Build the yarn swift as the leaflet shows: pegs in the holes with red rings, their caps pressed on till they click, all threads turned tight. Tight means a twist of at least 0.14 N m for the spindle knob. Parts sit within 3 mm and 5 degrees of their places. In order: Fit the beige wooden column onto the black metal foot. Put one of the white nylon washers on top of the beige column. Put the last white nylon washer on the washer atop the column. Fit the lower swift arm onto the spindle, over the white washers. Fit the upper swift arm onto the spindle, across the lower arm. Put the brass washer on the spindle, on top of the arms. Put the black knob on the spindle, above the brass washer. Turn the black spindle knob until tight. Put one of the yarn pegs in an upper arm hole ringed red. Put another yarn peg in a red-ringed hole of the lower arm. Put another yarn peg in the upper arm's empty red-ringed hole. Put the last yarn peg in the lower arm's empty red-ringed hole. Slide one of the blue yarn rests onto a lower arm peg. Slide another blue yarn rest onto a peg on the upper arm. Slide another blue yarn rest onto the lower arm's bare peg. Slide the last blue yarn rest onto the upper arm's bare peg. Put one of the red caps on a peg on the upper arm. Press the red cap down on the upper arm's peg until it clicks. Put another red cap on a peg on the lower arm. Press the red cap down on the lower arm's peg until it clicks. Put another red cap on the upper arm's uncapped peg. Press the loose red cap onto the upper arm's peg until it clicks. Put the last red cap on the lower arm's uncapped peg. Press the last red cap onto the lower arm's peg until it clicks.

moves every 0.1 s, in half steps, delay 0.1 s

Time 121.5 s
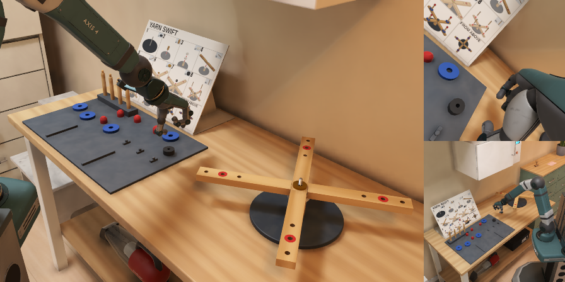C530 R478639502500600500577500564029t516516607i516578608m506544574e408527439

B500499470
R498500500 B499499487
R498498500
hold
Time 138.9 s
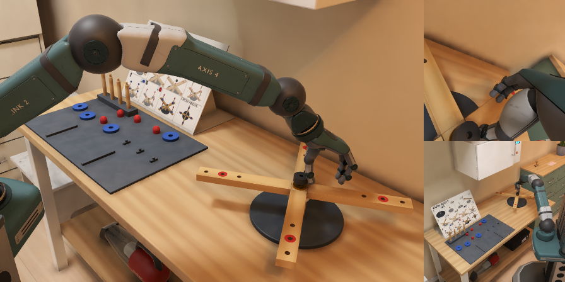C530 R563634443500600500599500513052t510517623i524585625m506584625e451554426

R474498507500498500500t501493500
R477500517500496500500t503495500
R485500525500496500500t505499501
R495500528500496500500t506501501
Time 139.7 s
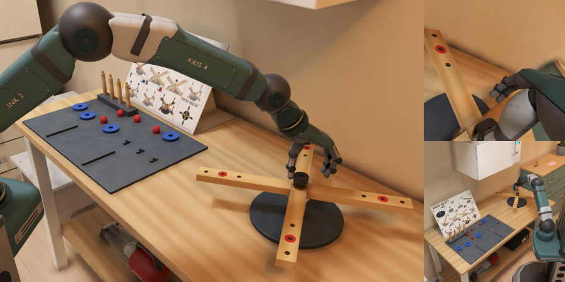C530 R557634451500600500599500517066t515503624i524585625m506584625e448550428

R530500496500502500500t500510500
R527500485t497509500
R519500475500504500500t494507500
R511502471500504500500t492503500
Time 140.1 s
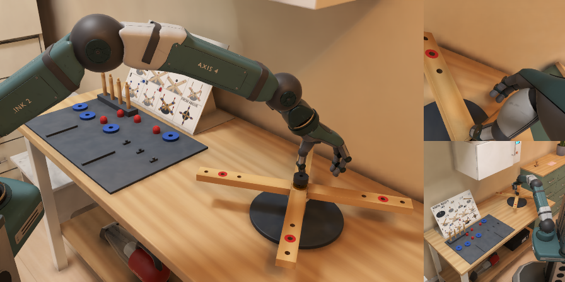C530 R563634451500600500599500516057t523512624i524585625m506584625e452556429

R498502470500504500500t490498500
R488502471t491494500
R477502479500502500500t492491500
R471502487t495488500
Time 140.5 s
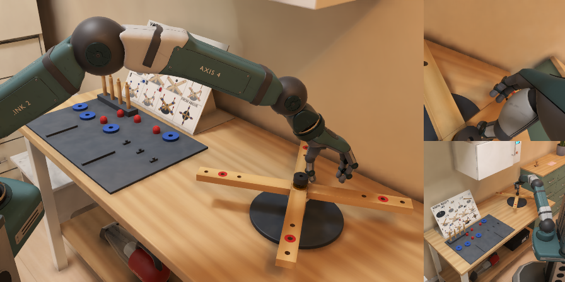C530 R564634445500600500599500513049t517520624i524585625m506584625e452555426

R470502498t499487500
R472502507500498500500t502488500
R479500519500496500500t504492500
R485500527500496500500t506495501
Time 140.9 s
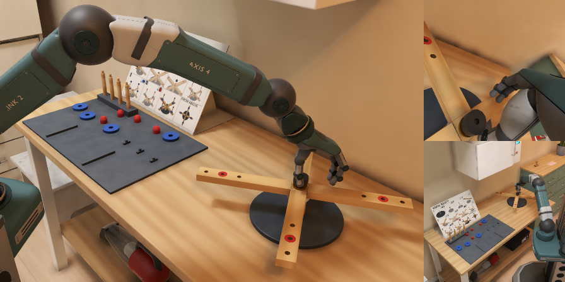C530 R558635444500600500599500513061t508509624i524585625m506584625e448550426

R497500528500496500500t505499501
R507500528500496500500t505502501
R517500523500496500500t504504500
R523500517t503505500
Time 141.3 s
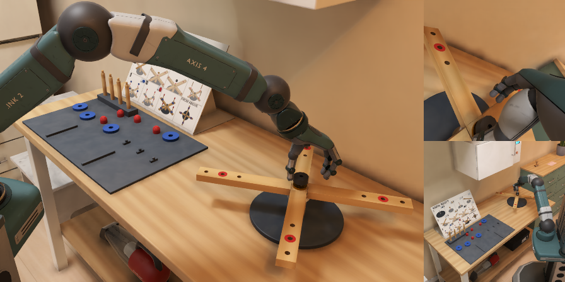C530 R557635450500600500599500517067t514502624i524585625m506584625e448550428

R528500507t502508500
R530500494500502500500t499509500
R525500483500504500500t497510500
R519500473500504500500t493509500
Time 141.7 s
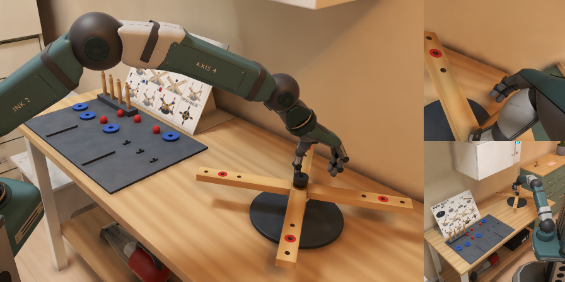C530 R562635452500600500599500517065t522504624i524585625m506584625e452555429

R508500468500504498500t492507500
R498502466500504498500t489501501
R485502473t487495500
R475502483498500500500t489492500
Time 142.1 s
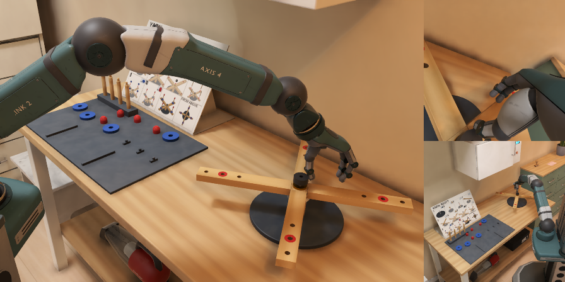C530 R565635445500600500599500513050t520519624i524585625m506584625e453556427

R470504492t492489500
R470502502t497489500
R473502511500498500500t501490500
R479500519500496500500t503494500
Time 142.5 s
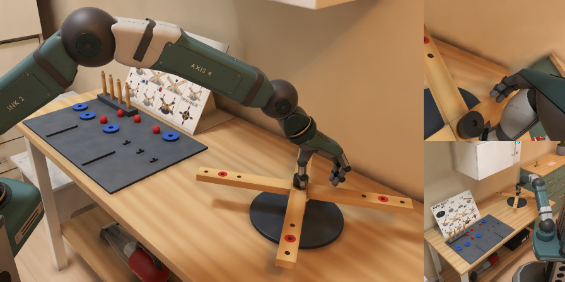C530 R560635443500600500599500513056t508513624i524585625m506584625e449551426

R489500527500496502500t505496500
R500500530500496502500t506499500
R509500528500496500500t506501501
R517500523t507504501
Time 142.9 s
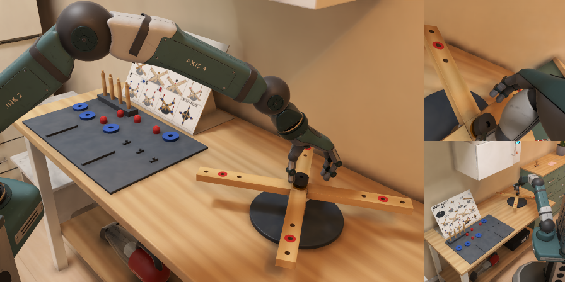C530 R556635448500600500599500516066t509504624i524585625m506584625e448550427

R525500515t505506501
R530500504t503509501
R530500490t500511500
R525500481500504500500t497511500
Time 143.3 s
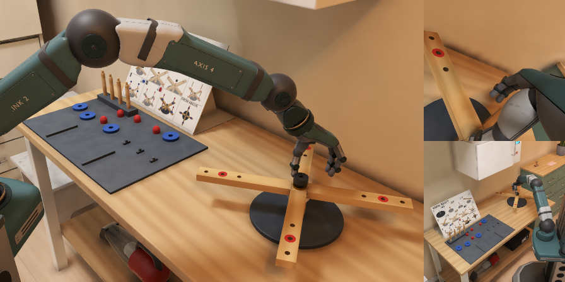C530 R561635452500600500599500517067t520502624i524585625m506584625e451554429

R517502473500504500500t494510500
R508502468500504498500t492506500
R494502466t490500500
R485502473498502500500t488495500
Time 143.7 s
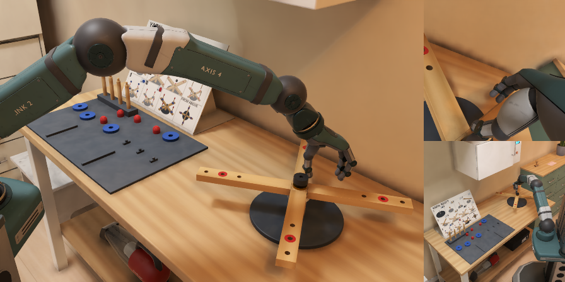C530 R565635447500600500599500514051t523518624i524585625m506584625e453556427

R475502483t489491500
R470504494500500500500t492488500
R470502504t497488500
R473502513500498500500t501489500
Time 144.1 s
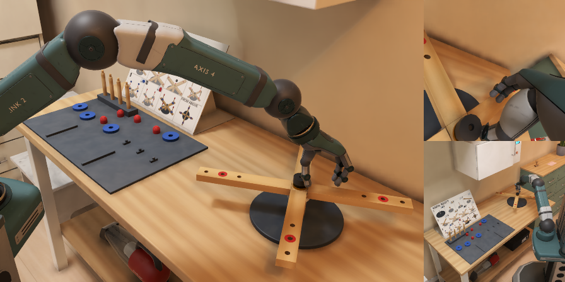C530 R561635443500600500599500513052t510517624i524585625m506584625e450552425

R481500521500496500500t504492500
R489500529500496500500t506495500
R501500528500496500500t506499500
R511500525500496502500t506502501
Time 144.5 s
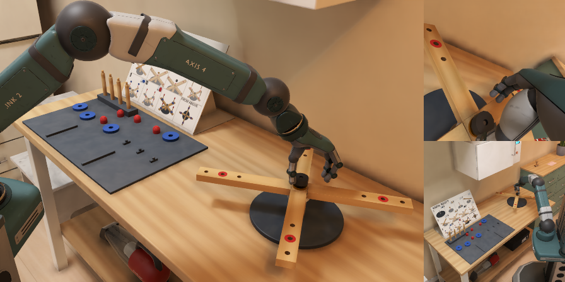C530 R556635447501600500599499515065t510504624i524585625m506584625e447549427

R521500521t506504501
R525502515500498500500t505506501
R518500507t503509501
Rt500510500
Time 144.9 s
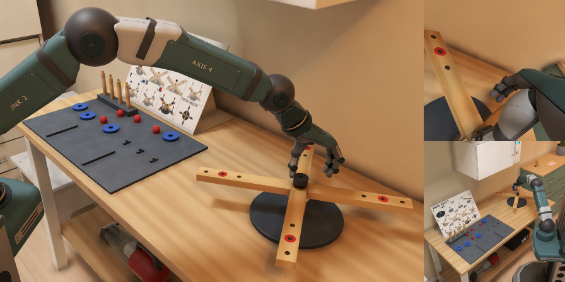C530 R560635452500600500598501517068t517501624i524585625m506584625e450553429

Rt498509500
Rt497508500
R502500498t496507500
R512500493t495506500
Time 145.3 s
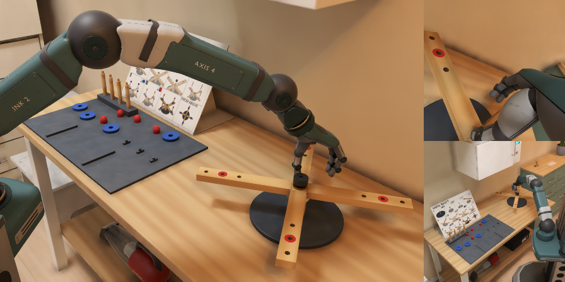C530 R560635452500600500598500518060t519509624i524585625m506584625e451554429

R521500487500502500500t495504500
R523500479500504500500t493503500
R515502471500504500500t491500499
R502502470500504498500t490496499
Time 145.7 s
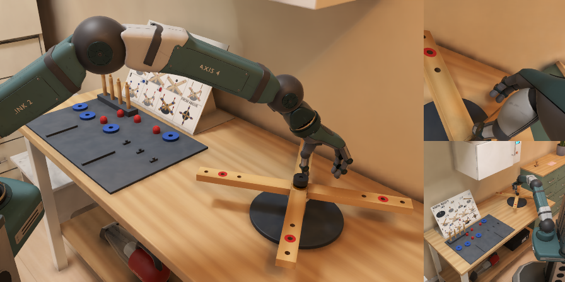C530 R564635450500600500599500516053t520516625i524585625m506584625e453556428

R492502470500504500500t492493499
R483502475t494489500
R475502481t497488500
R470502494500500500500t500488500
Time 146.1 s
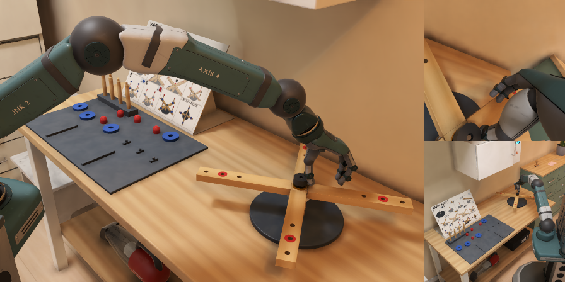C530 R564635444500600500599500513052t511517623i524585625m506584625e452555426

R472500503t503491500
R477500513500498500500t505494500
R481500521500496500500t505499501
R479500527500494500500t504502501
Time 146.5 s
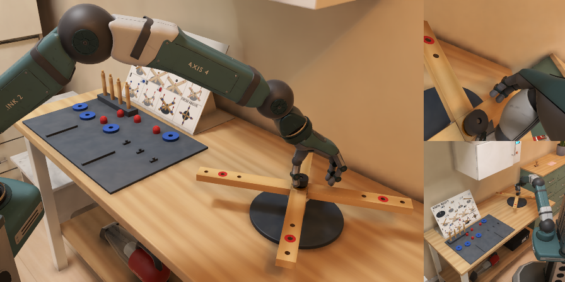C530 R558636445500600500599500513065t511505624i524585625m506584625e448550426

R477500525t503504501
R483500515500498500500t502504500
Rt501503500
hold
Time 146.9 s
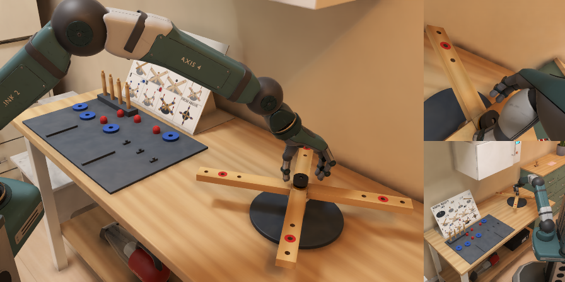C530 R553636449500600500599500516062t515507624i524585625m506584625e446547428

R500500502
R500500500498498500500t500505500i500495500m500495500
R491500490486482497500t500512500i500488500m500488500
R485502481474466493500t500512500i500488500m500488500
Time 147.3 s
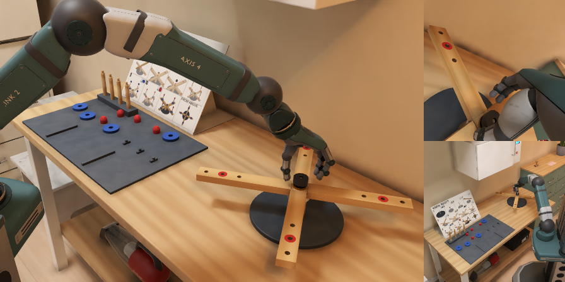C530 R553636449500600500599500517059t515510624i524584625m506583625e446547428

R485502487465452488500t500502500i500499500m500499500
R490504501459444482500t501511498i499495499m500496499
R492504506459442476500t500503500i500497500m500498500
R492504504460448472500i500496500
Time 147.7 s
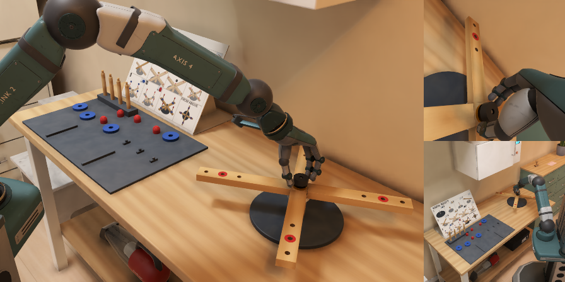C530 R551636447517595474584499554036t516522624i523573625m506573625e443545428

R492502502466458472500t500506499i500497500m500496499
R494504502473468475500t501518495i499492498m500491497
R496502502485482485500t500499500i500501500m500501500
R498500502496494494500t499496501m500503501
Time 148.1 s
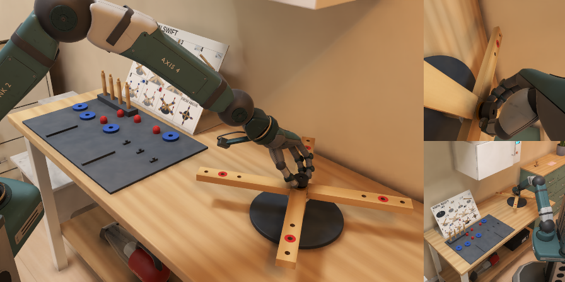C530 R551636446543582462566500575027t516527623i523568625m506569624e440542428

Rt499495501i501503501
R500500500t499497501
Rt500504500i500496500m500496500
Rt500506500i500495500
Rt500506500i500495500m500495500
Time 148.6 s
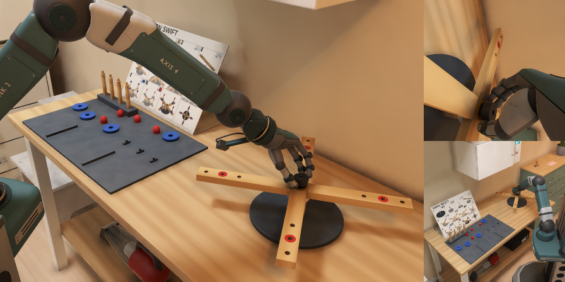C530 R551636447545581462565500576034t515522625i524571625m506571625e439541428

Rt500500499i500495500m500501500
Rt501509498i499496499m500496499
Rt502519495i499492498m500492497
R500500500500500502500t503527491i498488496m500487495
R502498500509510510500
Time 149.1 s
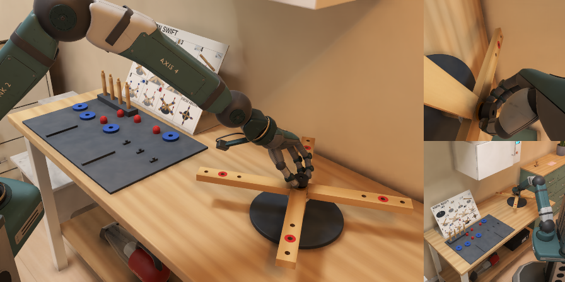C530 R551636447545581462565500576027t515526624i524567626m506568625e439541428

R504498498519522519500t502526491i498487496
R506496498529534524500m499488496
R508496496536546528500t504526491
R510496493542556528500
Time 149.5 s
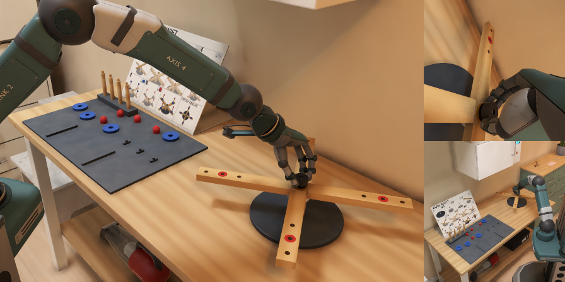C530 R551636447525592469579499562025t512527624i524566625m506567624e441543428

R508494492547566524500
R505496490553576517500t508526491
R503498488557580511500
R501498488556578503500t512526491
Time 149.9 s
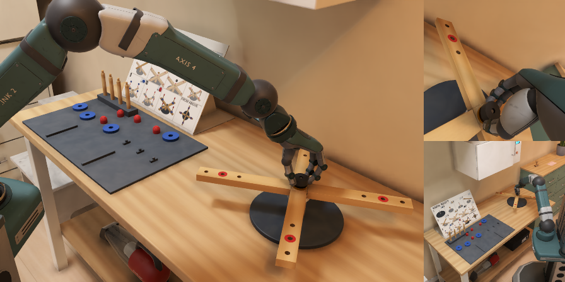C530 R551636446501600500599499515023t508528624i524565625m506567624e444545427

R497500486556572497500
R495502488554564489500t517525492
R495504488549554485500
R493504486541542484500t517524492m499484495
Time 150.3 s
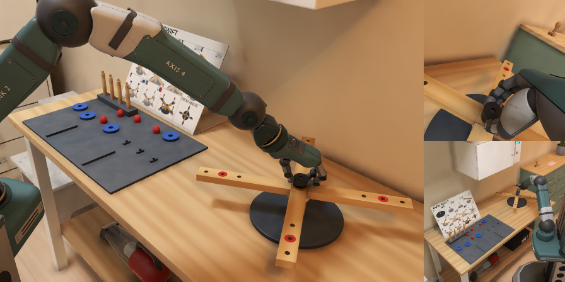C530 R551636447511594533595499470023t508529623i524565625m507570625e441543425

R493504486533532484500
R495504486522520491500
Rt518524492i497487495m498482493
hold
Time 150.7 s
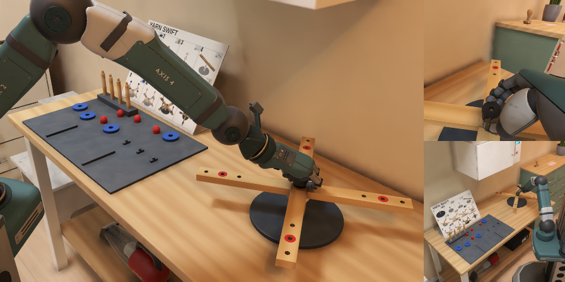C530 R551636446530581550586500449024t511529623i525567626m507570626e440541424

hold
Rt512520494i497488496m500488496
Rt505508499i499496499m500496499
Rt500499500i500501500m500501500
Rt500497500i500503500m500503500
Rt500496500i500504500m500504500
hold
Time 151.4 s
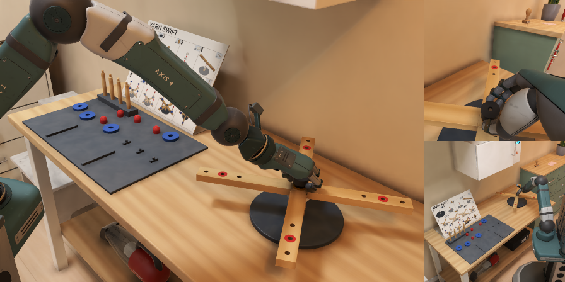C530 R551636446530581550586500448028t510526624i525569626m506570625e440541424

R500500498498500500500m500499500
R502498500488490507500t502498500m500498500
R504496502477480513500t503499500i499500500
R506496506465466516500t504499501
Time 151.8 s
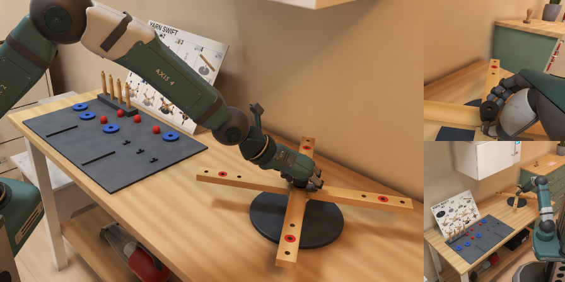C530 R551636445527583548587500451033t511523624i525572626m506572625e440541424

R506496508457456516500
R506496508455448512500
R504496508452442509500t501500500
R502498508456444504500
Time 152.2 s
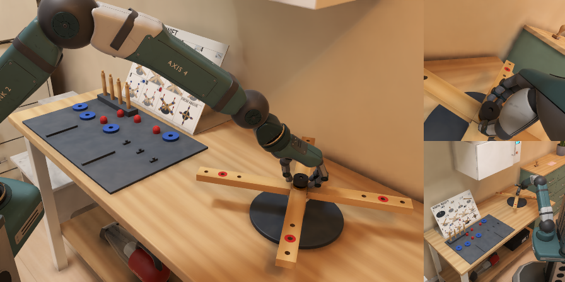C530 R551636446506597525598499480034t514522625i524572626m506571625e442544425

R500498508464452500500
R500500506478470499500
hold
hold
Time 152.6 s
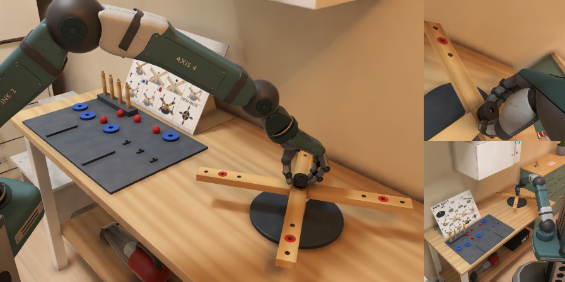C530 R551636446500600500599500514034t515522624i524572626m506571625e444546426

Rt500505500i500494500m500495500
hold
Rt500502500i500494500m500495500
Ri500498500m500499500
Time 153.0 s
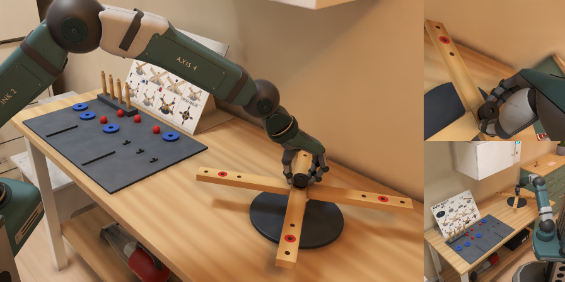C530 R551636446500600500599500515028t515524625i524568626m506568625e444546426

Rt501510497i499495498m500496498
Rt502521494i498491497m500492496
R498498500502502500500t503528491i498487496m500488495
R500498498512518499500
R500498494526538501500t502525492
R500498492538552498500
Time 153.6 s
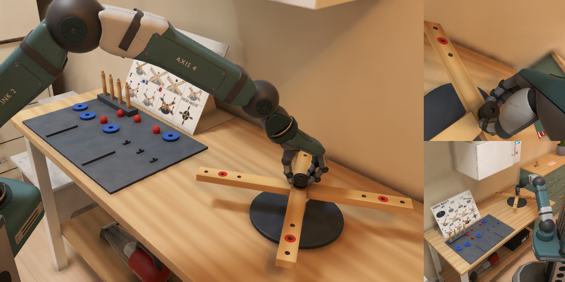C530 R551636446500600502599500513025t515526624i524566625m506566625e444545426

R497500490546558494500t505525492
R493502488548556489500
R493504488547552485500t512525492m499486495
R493504488541542484500
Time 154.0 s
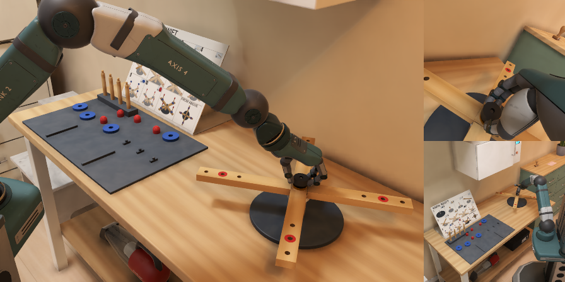C530 R551636446511594533596499470023t507528623i525564625m507569625e442543425

R493504486533532484500t516523493m498483494
R495504488522520491500
Rt518522493i496487495m497481493
hold
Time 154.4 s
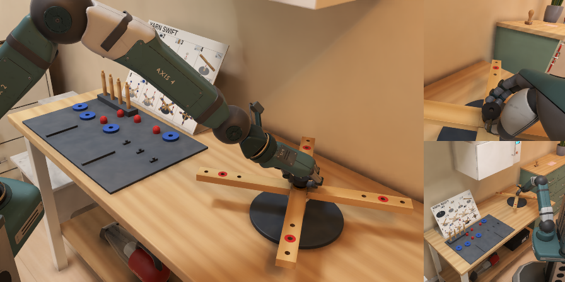C530 R551636446529582549586500449023t508529623i525566626m507569626e440541424

R500502494502502500500t517523493m499485494
hold
Rt512519494i498488496m499488495
Rt505507499i499495499m499495499
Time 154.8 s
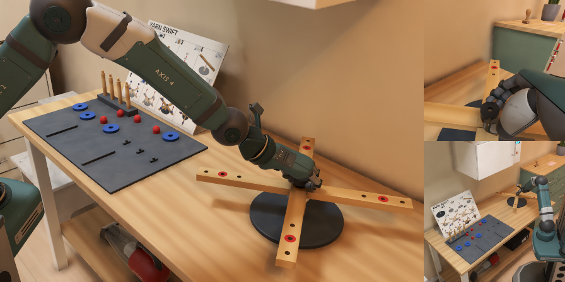C530 R551636446530581550586500449024t509528623i524566626m506568625e440541424

Rt499499500i500501500m500501500
Rt500497500i500503500m500503500
Rt500496500i500504500m500505500
hold
Rm500501500
Rt503498501i499501500
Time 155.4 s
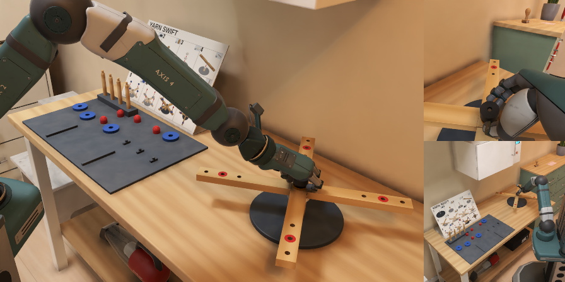C530 R551636445530581550585500448032t508524623i525570626m506572626e440541424

R500500500498498500500t505499501
R502498502488490507500t506499501
R504496504477480513500
R506496506465466516500
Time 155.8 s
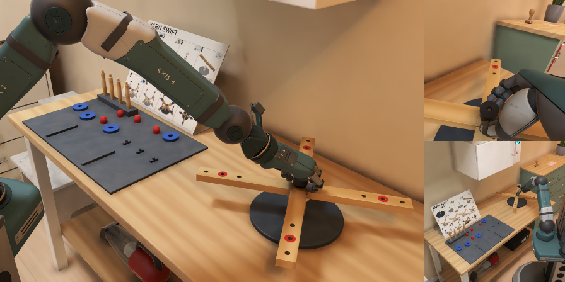C530 R551636445525585546588500452034t513523624i524571626m506572625e440541424

R506496506457456516500t501500500m501500500
R504496508455448512500
R504496508454442508500
R502496508456444504500
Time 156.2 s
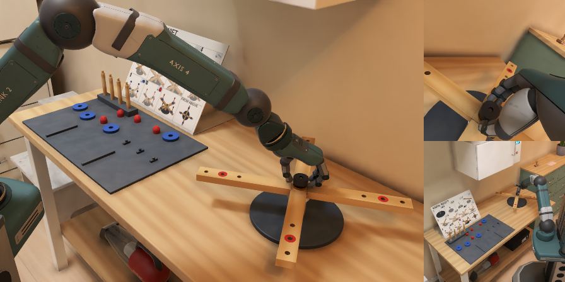C530 R551636446504598521599499485034t515522624i524571626m507572625e442544425

R500498508464450500500
R500500506478470499500
hold
hold
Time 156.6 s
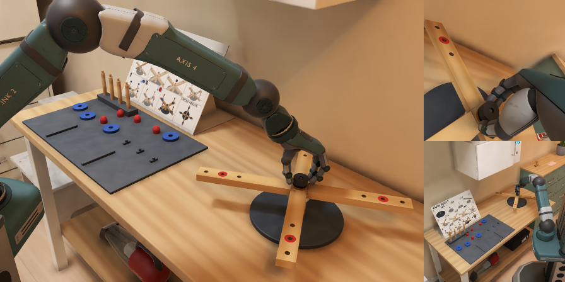C530 R551636446500600500599500515034t515522624i524571626m507572625e444546426

hold
Rt501505500i500493500m500495500
hold
Rt500501500i500493500m500494500
Rt500499500i500498499m500494500
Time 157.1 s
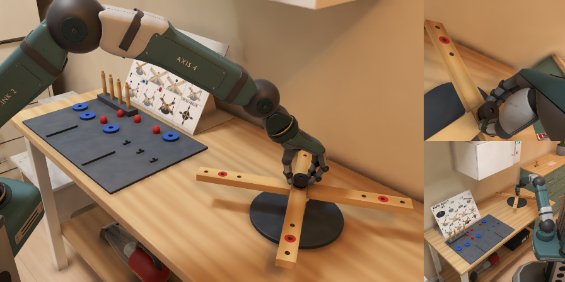C530 R551636446500600500599500515028t515523625i524567626m507567626e444546426

Rt501505499i500495499m500498499
R498500500t502517496i499491497m499495497
Rt503526492i498487496m499491495
Rt502524493m499490496
R500498500506508500500i498487496
R500498496520528501500i498486496m500490496
R500500494534546500500t502523493
